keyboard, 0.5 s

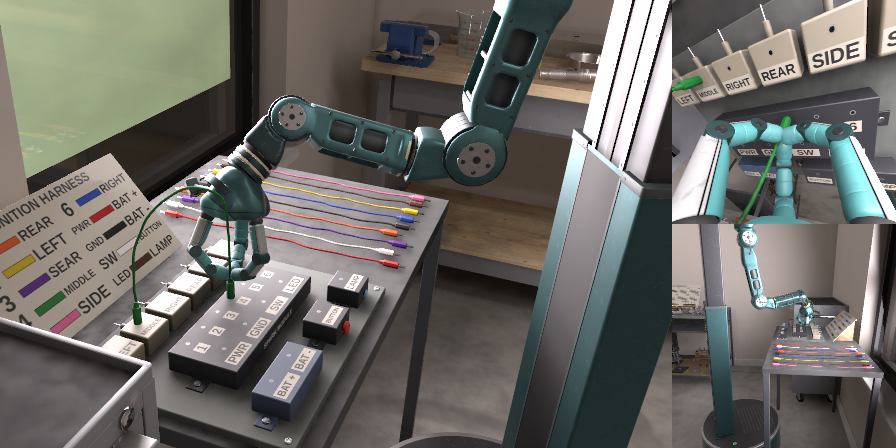R -122 526 828, -4 96 -29, 92 15 36, 0, tips 0 -10 137, 4 2 137, -10 6 137. Base. Camera 1397, 3 46 89, 100 -6 0

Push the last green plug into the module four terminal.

> a2 r61 w60 i2 q5 j2 z14 thumb 0 -16 8 index 22 12 12 middle -18 10 11
